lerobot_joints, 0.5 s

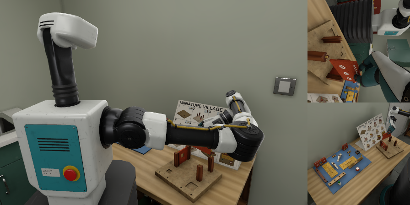R joints 11 79 85 137 -102 -145, 369 -427 185, 45 54 -71, -73 68 6, 0, tips 15 39 124, 16 55 125, 7 45 65, -10 43 57, -22 42 52. Torso joints 323. Base. Camera -475 -312 665, 94 12 -33, 11 -99 -5
{"j1.pos": 10.9, "j2.pos": 78.7, "j3.pos": 85.3, "j4.pos": 136.6, "j5.pos": -102.1, "j6.pos": -145.3, "grip.pos": 0, "thumb_x.pos": 14.8, "thumb_y.pos": 38.5, "thumb_z.pos": 124.4, "index_x.pos": 16.2, "index_y.pos": 55.0, "index_z.pos": 125.3, "middle_x.pos": 6.8, "middle_y.pos": 44.6, "middle_z.pos": 64.7, "ring_x.pos": -10.0, "ring_y.pos": 42.6, "ring_z.pos": 57.2, "little_x.pos": -21.7, "little_y.pos": 41.5, "little_z.pos": 51.9, "t1.pos": 322.6, "forward.pos": 0.0, "left.pos": 0.0, "turn_left.pos": 0.0}

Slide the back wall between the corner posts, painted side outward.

{"j1.pos": 10.6, "j2.pos": 78.1, "j3.pos": 84.9, "j4.pos": 136.4, "j5.pos": -102.3, "j6.pos": -145.2, "grip.pos": 0, "thumb_x.pos": 15.4, "thumb_y.pos": 46.0, "thumb_z.pos": 122.1, "index_x.pos": 17.0, "index_y.pos": 48.2, "index_z.pos": 123.1, "middle_x.pos": 6.8, "middle_y.pos": 44.6, "middle_z.pos": 64.7, "ring_x.pos": -10.1, "ring_y.pos": 41.9, "ring_z.pos": 57.9, "little_x.pos": -21.0, "little_y.pos": 41.1, "little_z.pos": 52.5, "t1.pos": 322.6, "forward.pos": 0.0, "left.pos": 0.1, "turn_left.pos": 0.0}
